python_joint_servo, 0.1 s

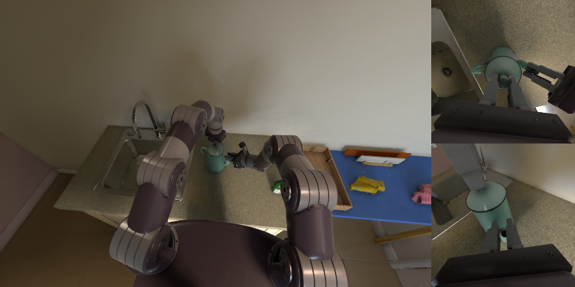R joints -6 59 38 68 120 47 16, 557 10 132, 46 69 -56, 83 -56 -1, 18. L joints -11 58 11 63 0 47 166, 573 85 204, 1 0 -100, -43 -90 0, 24. Torso joints 967. Base. Camera 19 10 927, 61 8 -79, 13 -99 0
right.servo_j([-0.112, 1.022, 0.670, 1.180, 2.094, 0.825, 0.286])
right.gripper.move(0.018)
left.servo_j([-0.198, 1.016, 0.200, 1.097, 0.004, 0.818, 2.895])
left.gripper.move(0.024)
torso.move(0.967)
base.move(0.000, 0.000, 0.000)

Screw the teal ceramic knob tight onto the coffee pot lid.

right.servo_j([-0.114, 1.020, 0.673, 1.179, 2.104, 0.822, 0.275])
right.gripper.move(0.016)
left.servo_j([-0.198, 1.027, 0.200, 1.086, 0.007, 0.822, 2.544])
left.gripper.move(0.019)
